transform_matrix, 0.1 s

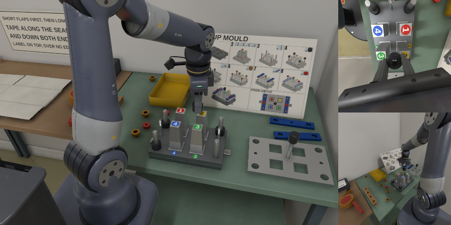R 379 -175 183, 0 0 -100, 97 26 0, 32. Base. Camera -297 -297 681, 76 24 -61, 27 -96 -5
matrix: -0.257 0.967 0.001 0.379 0.967 0.257 -0.001 -0.175 -0.001 0.000 -1.000 0.183; gripper: 0.032
base: 0.000 0.000 0.000

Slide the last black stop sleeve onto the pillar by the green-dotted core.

matrix: -0.256 0.967 -0.003 0.345 0.967 0.256 -0.006 -0.214 -0.005 -0.005 -1.000 0.177; gripper: 0.000
